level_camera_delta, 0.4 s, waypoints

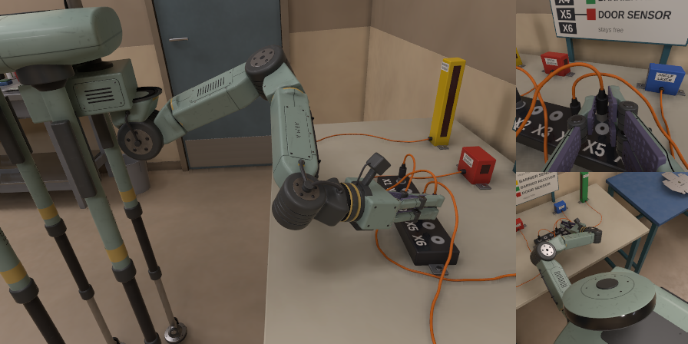R 267 351 481, 94 26 24, 25 0 -97, 14. Base. Camera 437, -4 48 88, 100 9 0

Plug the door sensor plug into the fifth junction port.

R500517500500500500486
